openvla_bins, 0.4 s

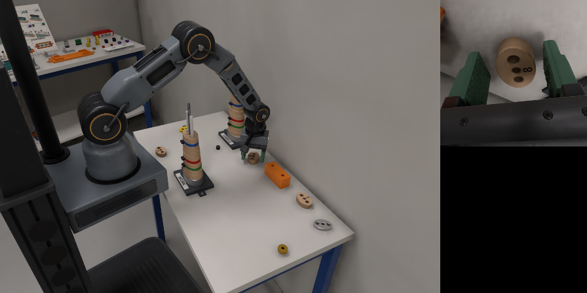R 123 35 1188, 0 83 56, -97 -13 20, 59. Base. Camera 723, 0 -83 -56

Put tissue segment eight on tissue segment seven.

128 136 134 128 128 128 161 128 128 128
